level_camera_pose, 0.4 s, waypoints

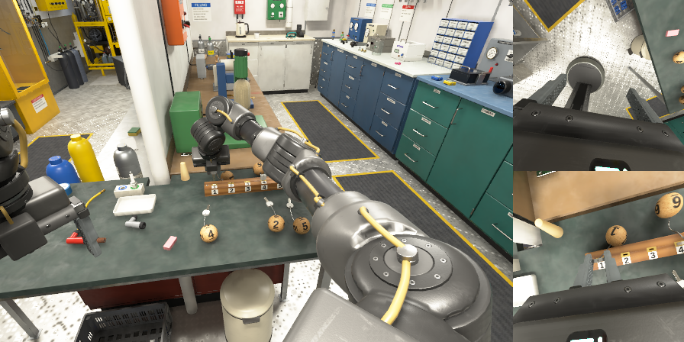R -146 497 766, -7 87 50, 99 0 15, 21. L -270 303 216, 0 100 0, 59 0 81, 110. Camera 590, 0 55 84, 100 0 0
R464624442493587550599500515021 L432576304500600500559500581110

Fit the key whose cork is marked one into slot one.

R463627441492586550599500515000
